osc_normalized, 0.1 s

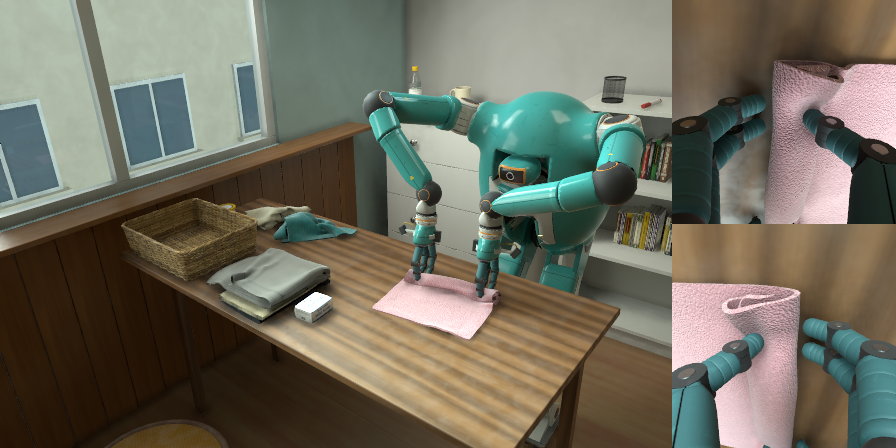R 445 -136 782, 19 3 -98, -96 -18 -20, 33, tips 0 -26 145, 12 24 146, -12 23 146. L 419 49 781, 18 3 -98, 97 17 18, 32, tips 0 25 145, 12 -23 146, -12 -24 146. Base. Camera 1603 653 1557, -66 -64 -40, -67 74 -6

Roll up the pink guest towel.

[0.007, 0.004, 0.001, 0.003, -0.014, 0.001, 0.53, 0.000, -0.013, 0.000, 0.000, -0.006, 0.000, 0.000, -0.012, 0.000, 0.008, 0.001, -0.002, 0.002, -0.021, 0.001, 0.61, 0.000, 0.000, 0.000, 0.000, 0.007, 0.000, 0.000, 0.013, 0.000, 0.000, 0.000, 0.000]
